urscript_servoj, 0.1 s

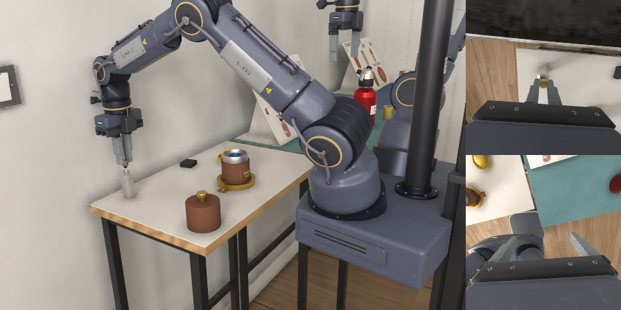R joints -1 -12 11 106 -17 90 13, 299 -249 1135, 0 0 -100, 0 -100 0, 110. L joints 8 42 -7 68 -16 67 1, 570 352 928, 0 0 -100, 14 -99 0, 15. Torso joints 497. Base. Camera -310 866 1277, 65 -68 -34, -73 -69 -4
servoj([-0.0221, -0.2023, 0.1892, 1.8441, -0.3038, 1.5704, 0.2189]) # right
rq_move(0) # right
servoj([0.1347, 0.7313, -0.1257, 1.1785, -0.2829, 1.1722, 0.0175]) # left
rq_move(219) # left
set_torso([0.497])
set_base([0.000, 0.000, 0.0000])

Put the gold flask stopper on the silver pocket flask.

servoj([0.1382, 0.7363, -0.1268, 1.1780, -0.2831, 1.1656, 0.0155]) # left
rq_move(255) # left
set_base([0.000, 0.000, 0.0001])
